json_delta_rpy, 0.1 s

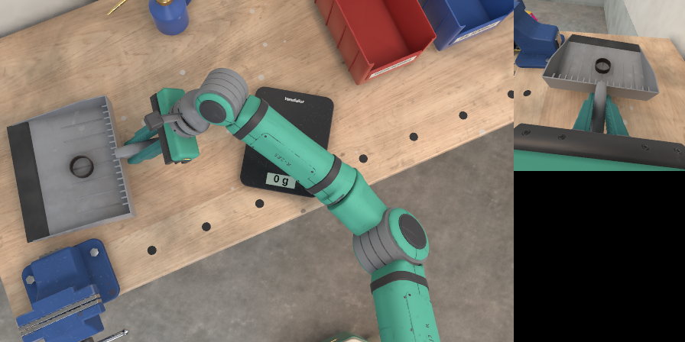R 768 201 66, 11 68 -72, 99 -16 0, 22. Camera 476 76 1041, 16 -8 -98, -40 -92 1

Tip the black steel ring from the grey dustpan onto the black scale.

{"arm": {"position": {"x": 0.3, "y": -0.4, "z": 1.1}, "grip": 0.01}}
